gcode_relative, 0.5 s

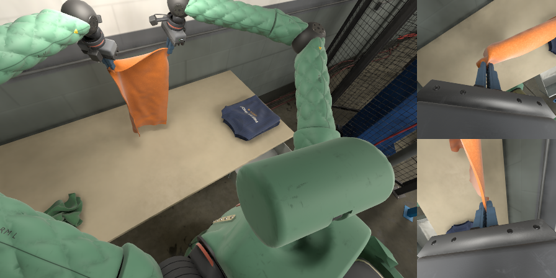R 841 -157 1346, 29 13 -95, 96 -2 29, 4. L 848 94 1346, 25 -18 -95, -71 -70 -5, 4. Base. Camera 118 198 1828, 42 -39 -82, -58 -81 9

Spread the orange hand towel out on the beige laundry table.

T1 G91 G1 X7.8 Y-1.1 Z1.6 A-1.0 B0.9 C-0.8 S6.2
T2 G91 G1 X7.4 Y1.6 Z-13.7 A0.0 B0.0 C0.0 S0.0
